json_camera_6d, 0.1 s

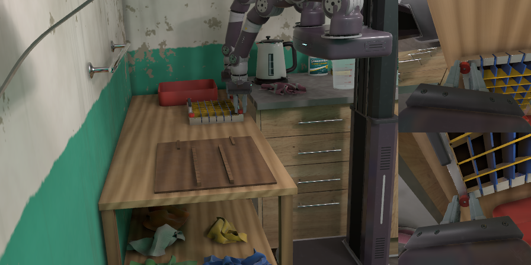R 160 -180 2265, 6 95 29, -99 3 10, 24. L 178 -98 2003, 6 95 30, -97 -2 25, 24. Base. Camera 571, -6 -95 -30
{"right": {"position": [0.160, -0.180, 2.265], "rotation": [-0.089, 0.297, -0.951, -0.994, 0.035, 0.104], "gripper": 0.024}, "left": {"position": [0.178, -0.098, 2.003], "rotation": [-0.247, 0.307, -0.919, -0.967, -0.017, 0.254], "gripper": 0.024}, "base": [0.000, 0.000, 0.000]}

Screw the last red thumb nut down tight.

{"right": {"position": [0.160, -0.180, 2.267], "rotation": [-0.545, 0.291, -0.787, -0.836, -0.119, 0.535], "gripper": 0.012}, "left": {"position": [0.178, -0.098, 2.003], "rotation": [-0.672, 0.262, -0.692, -0.737, -0.157, 0.657], "gripper": 0.012}, "base": [0.000, 0.000, 0.000]}
